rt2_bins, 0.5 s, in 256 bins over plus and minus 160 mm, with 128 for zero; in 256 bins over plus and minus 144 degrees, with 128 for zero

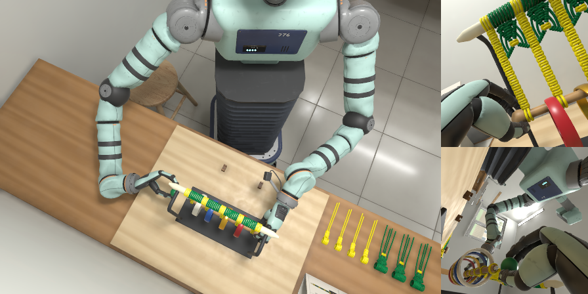R 499 -280 930, 57 82 -7, -74 54 40, 18, tips 13 23 104, 18 53 105, 4 55 105. L 618 -23 937, 43 -53 -73, -81 12 -57, 17, tips 13 -24 105, 18 -54 105, 3 -54 105. Base. Camera 659 -131 1895, -30 -1 -95, -1 100 0

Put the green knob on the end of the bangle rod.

0 130 130 127 95 82 144 244 128 128 128 128 128 128 128 128 128 128 128 128 128 128 128 247 128 128 128 128 128 128 128 128 128 128 128 128
